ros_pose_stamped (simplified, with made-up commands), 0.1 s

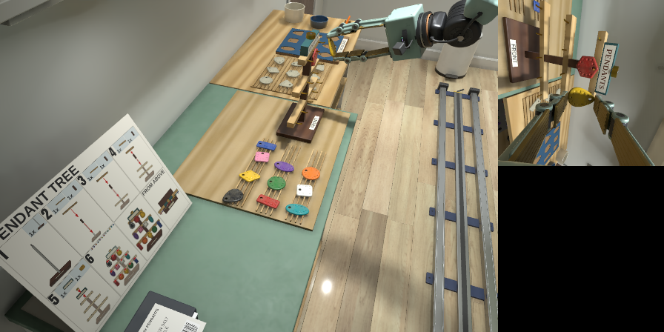R 853 -429 1134, 92 -1 -40, 40 8 91, 60. Base. Camera 479 644 1656, 40 -61 -68, -84 -55 0
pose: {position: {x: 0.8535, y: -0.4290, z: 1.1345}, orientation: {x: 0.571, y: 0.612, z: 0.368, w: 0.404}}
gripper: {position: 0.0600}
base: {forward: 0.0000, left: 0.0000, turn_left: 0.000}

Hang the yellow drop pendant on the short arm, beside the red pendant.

pose: {position: {x: 0.8576, y: -0.4276, z: 1.1324}, orientation: {x: 0.568, y: 0.615, z: 0.370, w: 0.403}}
gripper: {position: 0.0556}
base: {forward: 0.0000, left: -0.0002, turn_left: 0.000}
